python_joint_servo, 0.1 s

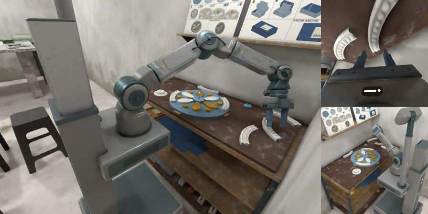R joints 7 61 -46 67 15 65 -92, 558 -398 72, -28 -34 -90, 77 -64 0, 50. Torso joints 402. Base. Camera -199 -502 458, 55 68 -49, 78 -62 2
arm.servo_j([0.124, 1.058, -0.810, 1.178, 0.254, 1.132, -1.600])
arm.gripper.move(0.050)
torso.move(0.402)
base.move(0.000, 0.000, 0.000)

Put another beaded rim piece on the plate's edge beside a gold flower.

arm.servo_j([0.126, 1.071, -0.803, 1.182, 0.257, 1.115, -1.594])
